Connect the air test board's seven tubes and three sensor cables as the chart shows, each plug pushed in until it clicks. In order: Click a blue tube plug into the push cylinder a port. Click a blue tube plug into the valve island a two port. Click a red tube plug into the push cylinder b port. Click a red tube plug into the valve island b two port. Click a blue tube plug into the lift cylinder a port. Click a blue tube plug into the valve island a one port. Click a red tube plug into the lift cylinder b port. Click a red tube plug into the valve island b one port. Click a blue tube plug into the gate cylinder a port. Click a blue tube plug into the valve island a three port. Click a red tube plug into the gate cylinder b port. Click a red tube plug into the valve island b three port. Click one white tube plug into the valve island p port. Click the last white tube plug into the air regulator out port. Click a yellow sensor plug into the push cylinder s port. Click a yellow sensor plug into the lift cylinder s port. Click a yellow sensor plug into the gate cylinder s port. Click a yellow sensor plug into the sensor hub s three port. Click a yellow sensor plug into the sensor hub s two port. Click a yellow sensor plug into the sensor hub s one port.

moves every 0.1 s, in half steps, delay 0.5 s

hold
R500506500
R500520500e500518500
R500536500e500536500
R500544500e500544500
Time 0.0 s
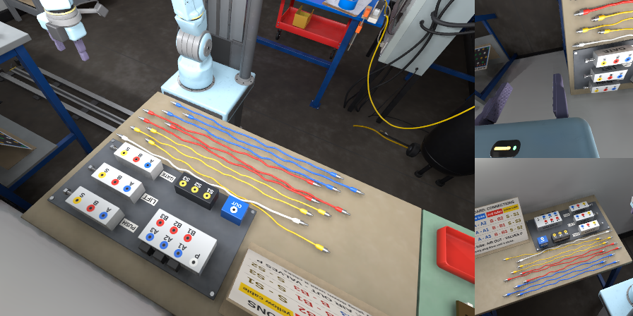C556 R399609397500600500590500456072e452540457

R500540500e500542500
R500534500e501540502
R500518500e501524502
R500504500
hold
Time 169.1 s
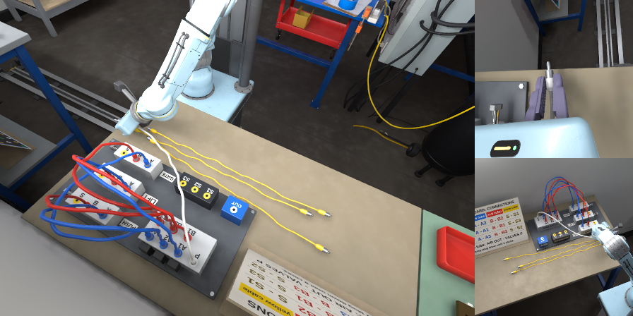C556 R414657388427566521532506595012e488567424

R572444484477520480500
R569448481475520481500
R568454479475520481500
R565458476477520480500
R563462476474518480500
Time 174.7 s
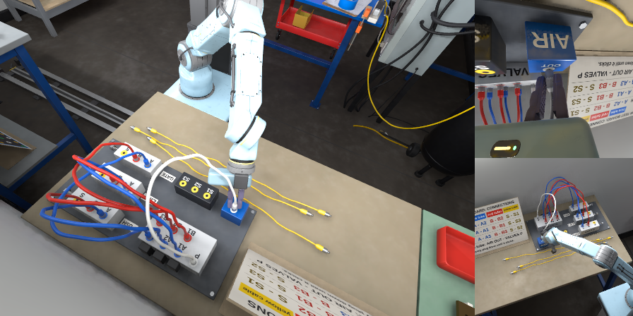C556 R506649311497579438600501497012e503577417

hold
hold
hold
R500510500503500500514
R500502500502500499509
R500498500500500500500
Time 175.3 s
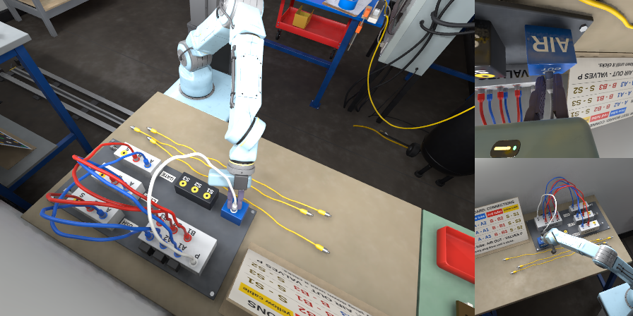C556 R506650311497578438600501497013e503578417

R498492501
R501496504
R500494510
R503488523
R505480535501498502505
R503472549505494503500
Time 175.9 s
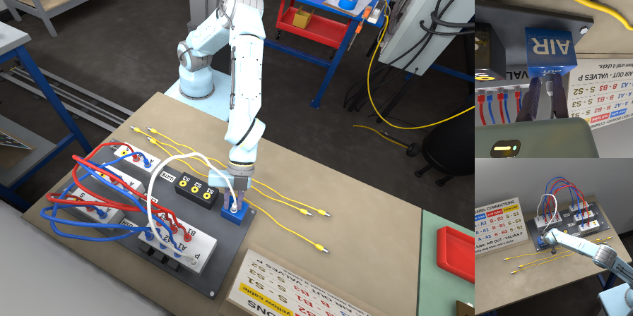C556 R506650311497578438600501497021e503578417

R502470557511492507500
R495472558516488513500
R490478554519484518500
R479486547522482518500
R472494542525480519500
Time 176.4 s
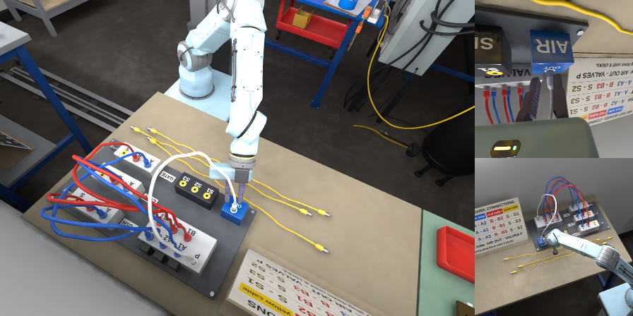C556 R506647316497579438600502497022e503574422

R465504536526480520503
R462508533525480521500
R459510532525480521500e493500498
R458510534525480521500e496500498
R461512531523480520500
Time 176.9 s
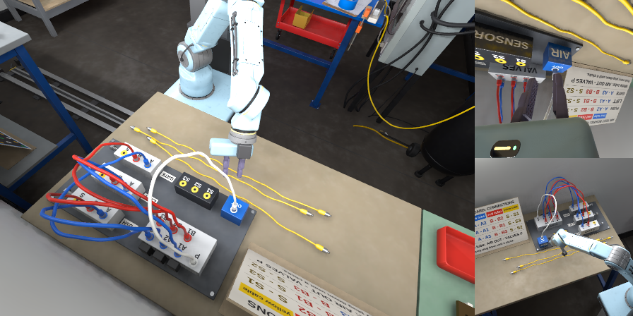C556 R504641331494586450599513511026e499566431

R458510531526480520500
R456510532526480520500
R458510531525480521503
R458508531523480520500
R458510531523480520500
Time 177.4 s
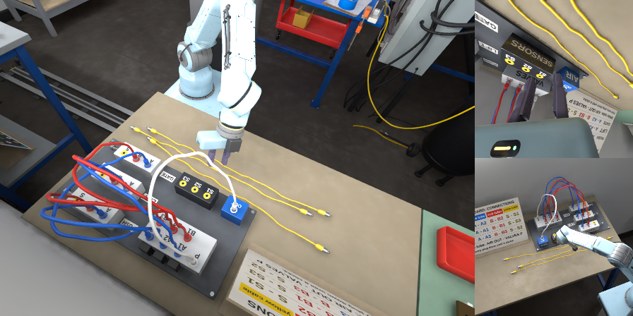C556 R494642340484594470590526534029e496565432

R456508532525480521500
R458508531525480521500
R458508531525482521500
R458508531523482520500
R458508531523480520503
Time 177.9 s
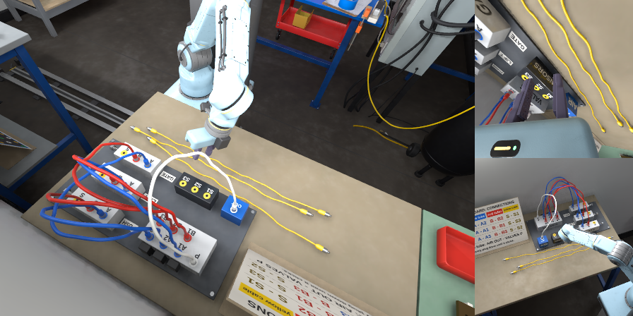C556 R482645349470595488576531557032e494565430

R455506530525480521500e510504500
R458506528525480521500e512506498
R458506528523480520500e509504498
R457506529523480520500
R460506530523480520500
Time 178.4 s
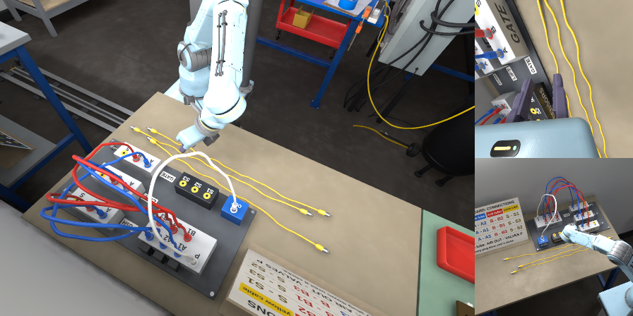C556 R472647357455589501559529575032e493565430

R458506528525480521500
R458506528523482520503
R462512526521484517500
R465516520516488513500
R472518512510492510500
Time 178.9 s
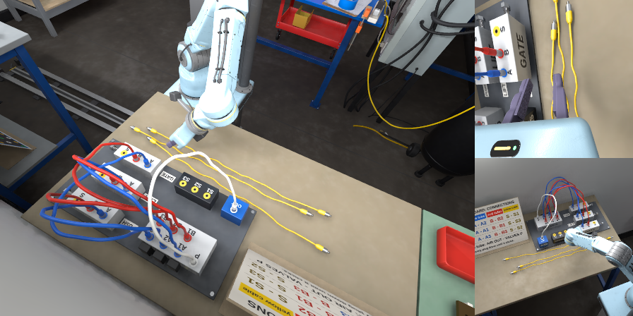C556 R460649366438578510539519590035e495566429

R479520509507494505500
R488516504
R493512501
R496506501
hold
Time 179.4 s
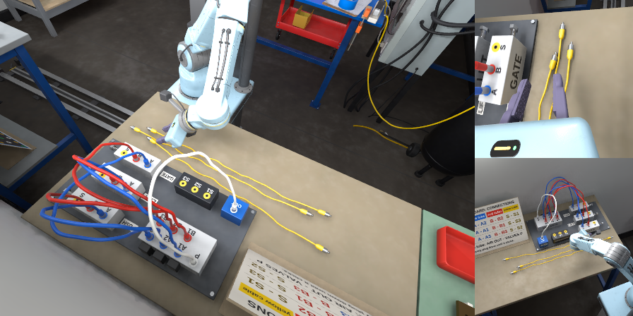C556 R448652374423562514520502598038e497567428

hold
R502500499
hold
hold
R494506502500504500490
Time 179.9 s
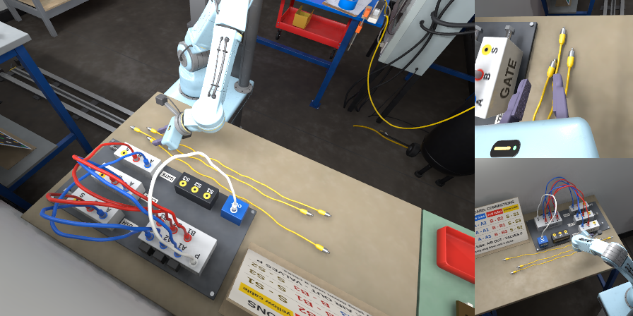C556 R444655375421560514517499599038e498569426

R485514504498508501488
R477522506498512501500
R472528507500514500500
R477530506500512500500
R485528504
R491520502
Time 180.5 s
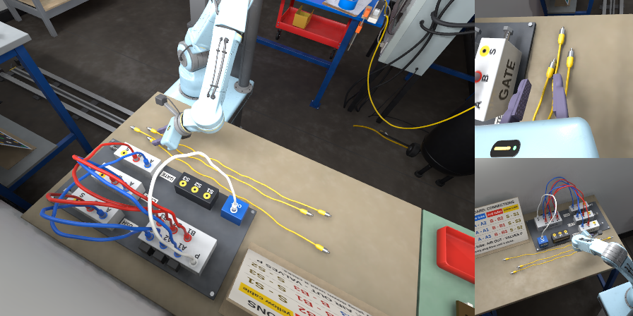C556 R444656375422560515519500598035e497569425

R496512501
R498506501
hold
R498504501500500500481
hold
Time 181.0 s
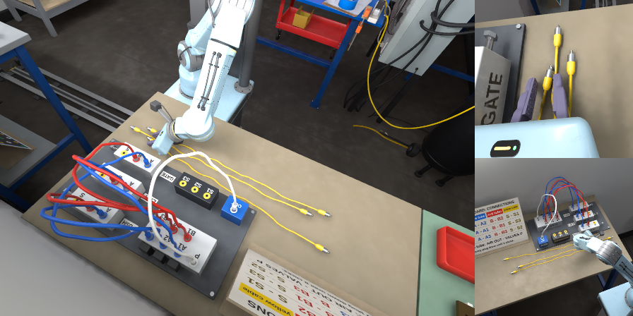C556 R438664377423560522527500596026e497574419

hold
hold
hold
hold
hold
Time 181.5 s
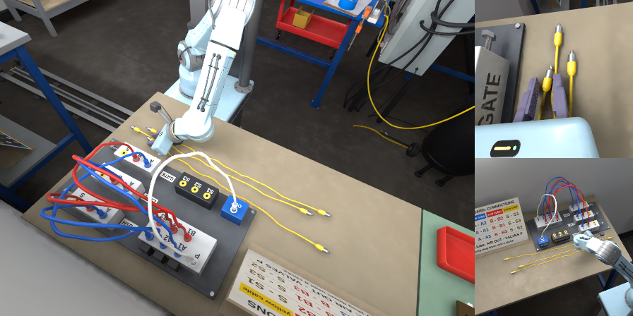C556 R438664377423560522527501596019e497574418

hold
hold
hold
hold
hold
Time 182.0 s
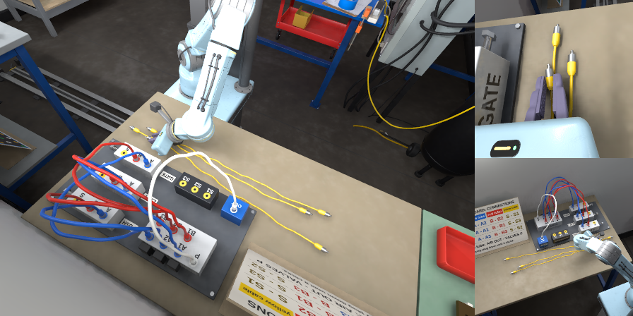C556 R438664377423560522528501596012e497574418

R500498500500502497500
R501490502499502496500
R503474500495504494500
R507458499491506492500
R507452499484510487500
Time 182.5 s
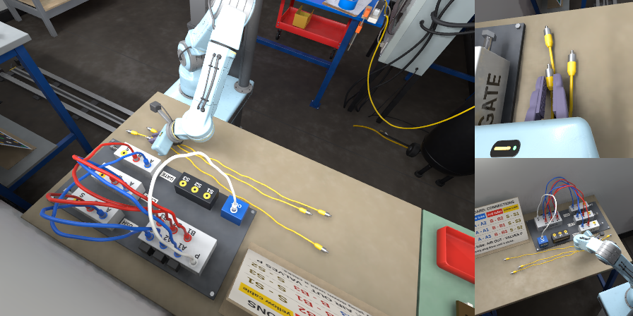C556 R438664377423560522527501596012e497574418

R505456503481514482500
R499466508477516477500
R495476507476516476500
R491484505476518476500e465474533
R490488500476518476500
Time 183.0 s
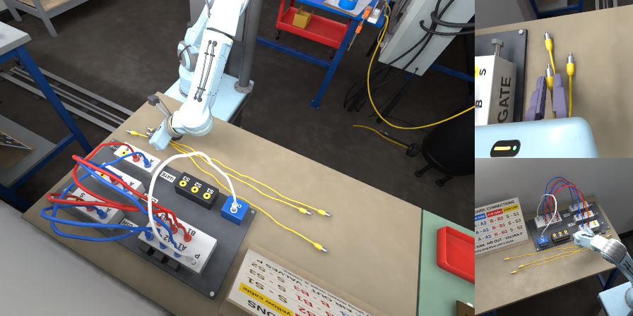C556 R439658376427565521531504595012e494570422

R486488496476518476500
R483486491476516476500
R479486483477516477500
R477486477476518476500
R474486470476518476500
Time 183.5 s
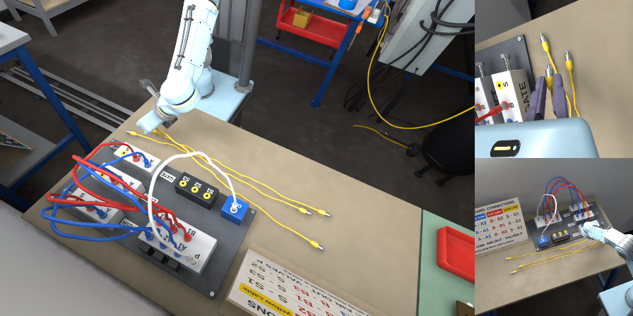C556 R438650378446583514548516586012e483560434

R473486466476516476500
R468486459474516477500
R464484455474518477500
R463484447476518476500
R461486441476516476500
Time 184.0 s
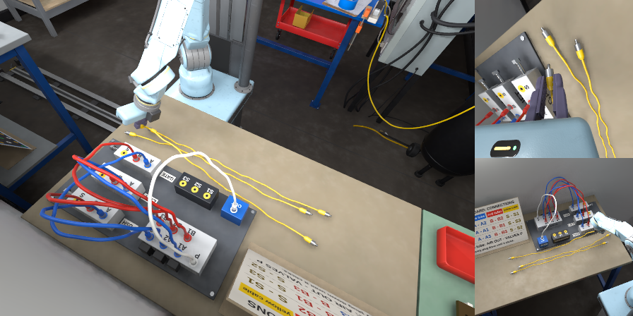C556 R432646374467595501566522572012e473556439

R455484436474516477500
R452484431474518477500
R449484423474518474500e460526456
R450484417474516474500
R456488415477516477500
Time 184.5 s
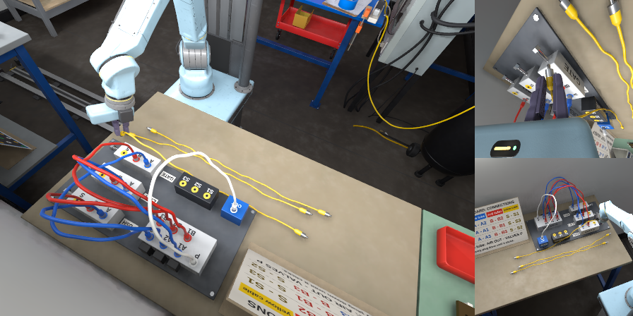C556 R423642361487598482581521555012e464557436

R460494411475516479500
R476506412477516480500
R489512419481514482500
R502518432486510486500
R509522450488508489500
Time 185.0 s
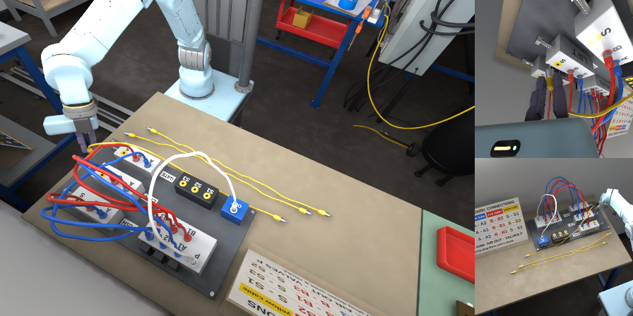C556 R409638341504592460592512536012e453563426

R508518471
R506514488498502497500
R502508496
R502506499
hold
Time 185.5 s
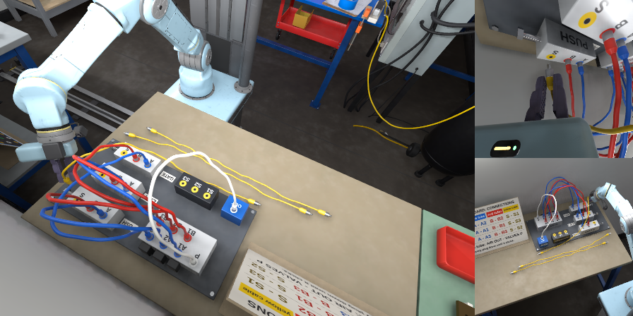C556 R405640320512582444597502524012e443573414

hold
hold
hold
R502504493494498499500
R503506488489498499500
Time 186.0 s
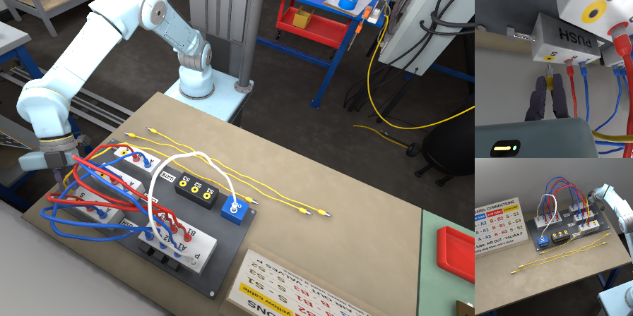C556 R406643317513580442598500522012e442576411

R503508490489500499500
R502508496
R500510497497500500500
R500514497
R500514500
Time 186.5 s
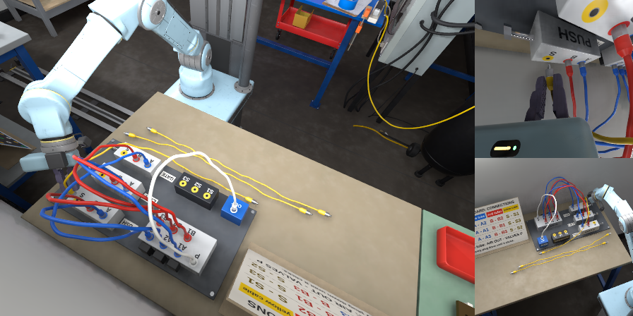C556 R406644316514578440597501523012e441576411

R500514500
R500516500
R500518500
R500522500
R500524500
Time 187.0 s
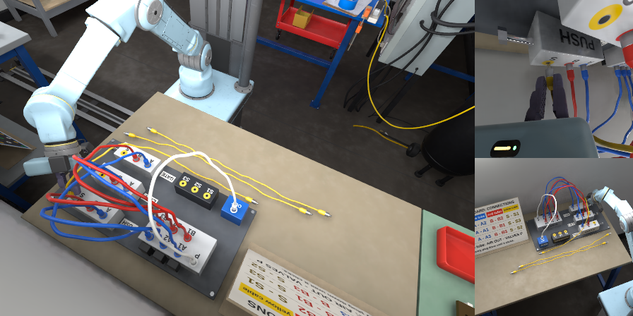C556 R406646315514576436597501523012e439576411

R500522500
R500518500
hold
hold
R500506500502500499514e506504495
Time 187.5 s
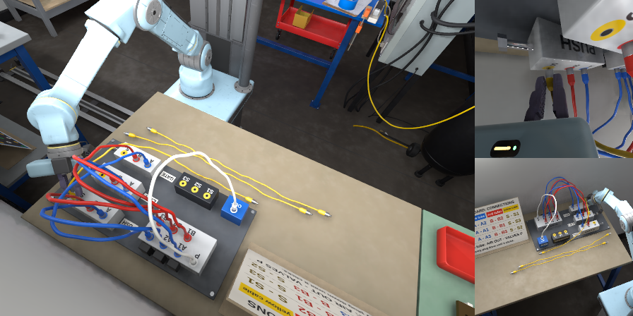C556 R406648315514575435597502523013e439577411

R500502500500500500509
R499498498
R498494501
R501496504
R500494510500500500503
R497488522
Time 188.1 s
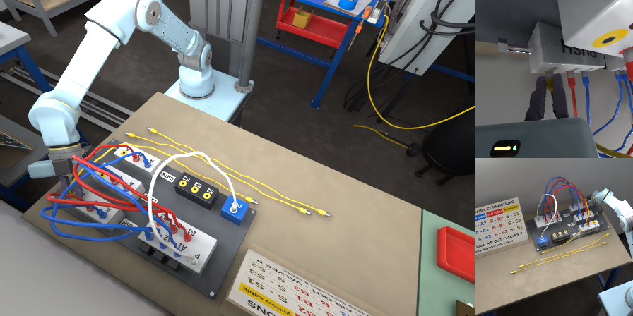C556 R406650315514575435597501523014e439577411

R495480535501498502505
R490472549505496506500
R488470556509492511500
R491470563512488516500
R498472571515486519500
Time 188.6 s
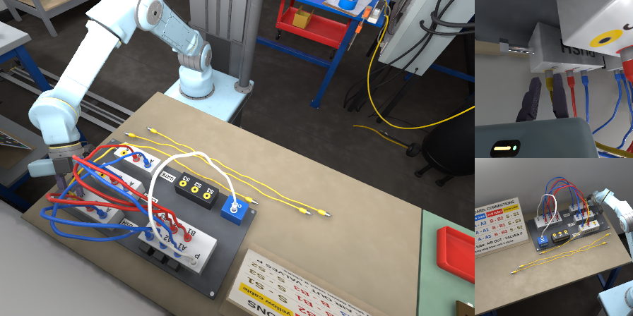C556 R406649316514575435597502523021e439577411

R511478578515486519500
R522484585516486520500
R535490592517486518500
R543494596517488518500
R545496595515488519500
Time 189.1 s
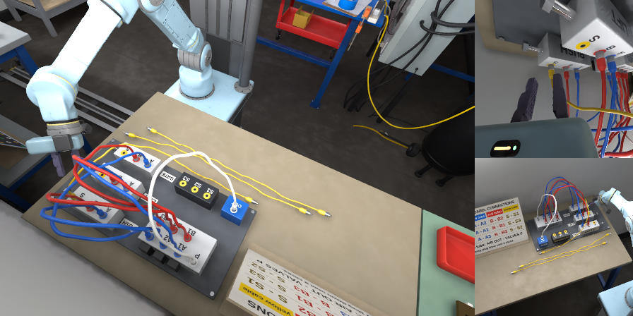C556 R404642329511579440596508528026e442568421

R544498590515486519500
R536502574517486518500
R530504558519486521503
R522510541519484523500
R516512523520482525500
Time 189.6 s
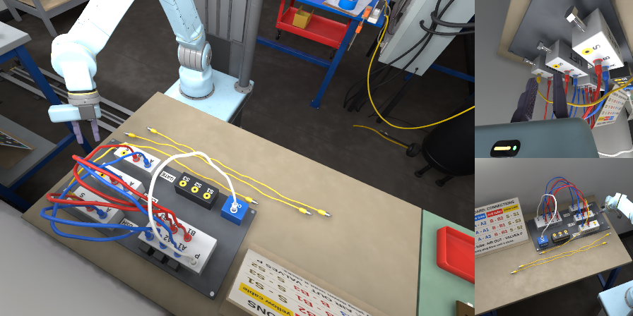C556 R411638353503588453589519542026e451557438

R511514514523482525500
R509514511520482525500
R509514511520482525500
R509514511521482527503
R510514510521482527503e525504483
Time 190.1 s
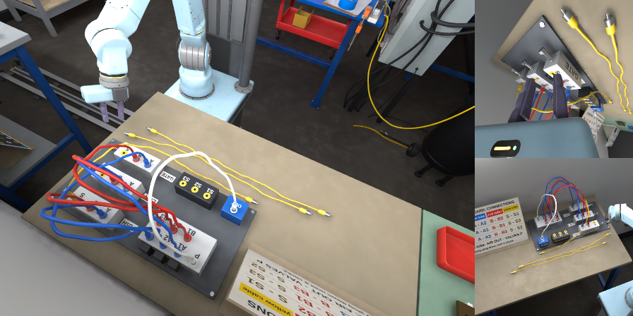C556 R420638371493594465579527555029e459552452

R509512511520482525500
R509512511520482525500
R507512509520482525500
R509514508520482525500
R509512511520482525500
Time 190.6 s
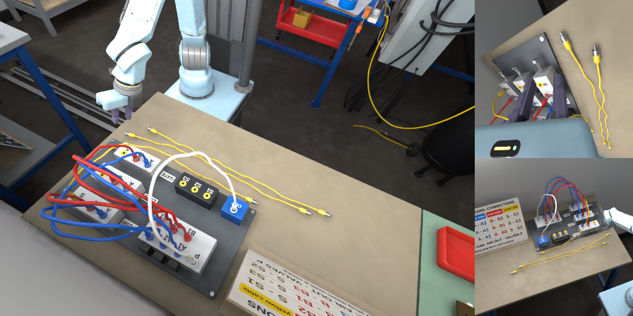C556 R423642375472595483558531575032e463552450

R509512511521482527500
R507512509521482527503
R509510508520482525500
R510510510520482525500
R509510508520482525500
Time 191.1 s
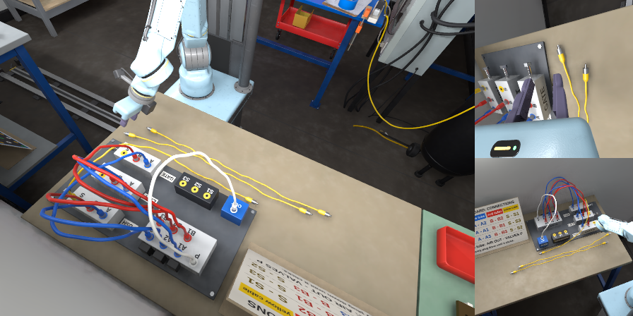C556 R426645378452588494537526589032e469554445

R506512508519484523500
R503516508516486520500
R499520506514488517500
R495520504509492511500
R491520502505496506500
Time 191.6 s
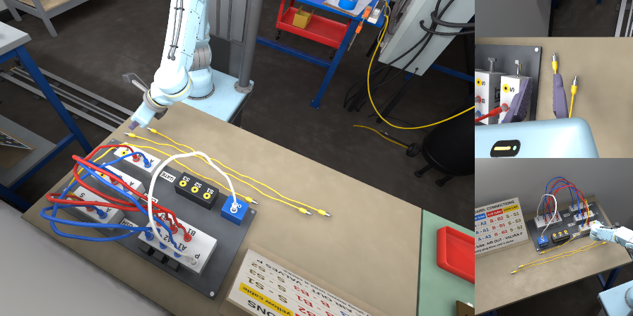C556 R428648381433574500515514598035e475556440

R491518502502498503500
R493514501
hold
hold
R500500500
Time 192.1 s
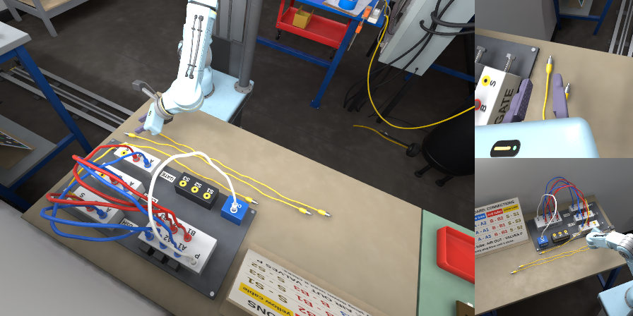C556 R429653382421561501502501600035e482560434

Re507502499
hold
hold
R492506499500500500492
R482514497500498500489
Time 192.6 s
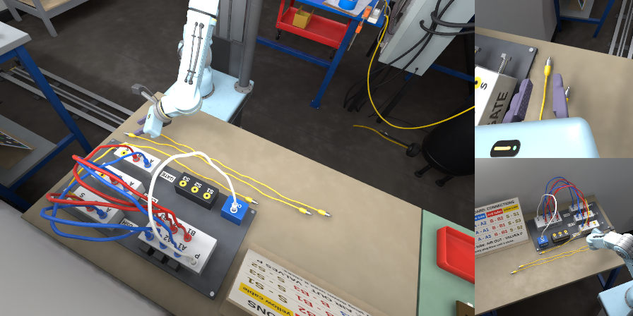C556 R427655382420560501501500600035e483561431

R471524495
R465530495500498497500
R472532494
R482528497
R490522500
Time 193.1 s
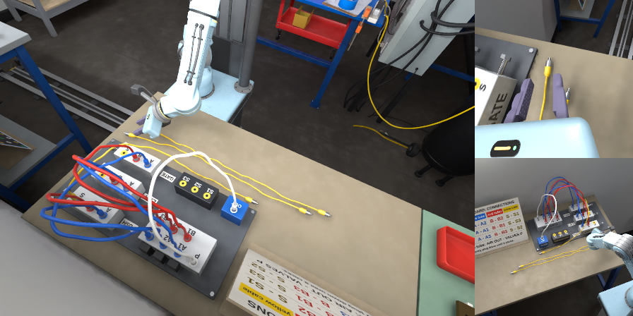C556 R426656382420560500501500600029e484562431

R496514501
hold
R500502500
R500502500500498500483
hold
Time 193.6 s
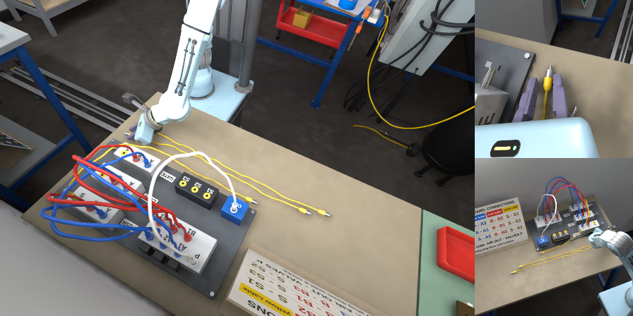C556 R419664381421561500499499600024e483566423

hold
hold
hold
hold
hold
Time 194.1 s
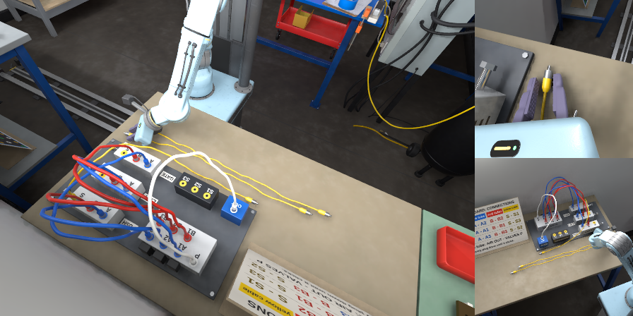C556 R418665381421561499499500600022e483567422

hold
R500496500
R503486500499502498500
R506472501495506494500
R507460499493508491500
R506454495488512484500
R505456491484516480500
R500466484484518477500
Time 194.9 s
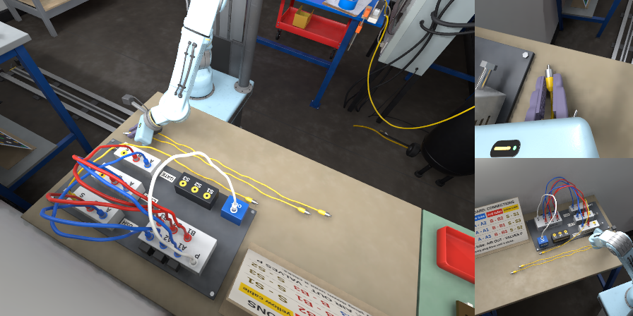C556 R418665381421561499499500600012e483567422

R497476480483520475500
R494484477480520475500
R494486477479520473500
R494488477480520475500
R494488477480520475500
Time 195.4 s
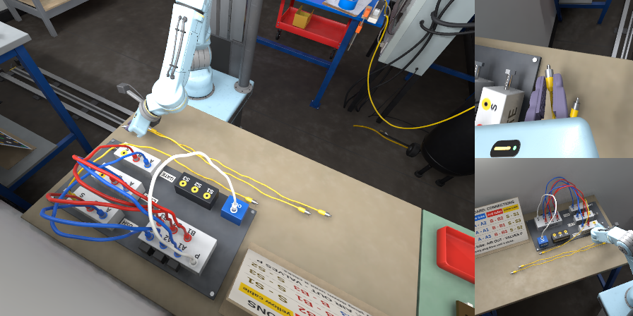C556 R420655380428570500509509599012e476560433

R493488475480520475500
R493488475482520474500
R496488475482520474500
R494486477480520475500
R494486477480520475500
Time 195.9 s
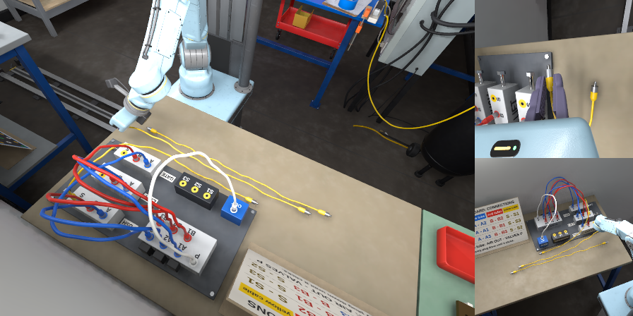C556 R419650375445583498529521593012e468557436

R494486474480520475500
R493486472480520475500
R494486474480520475500
R493486475480520475500
R493484475480520475500
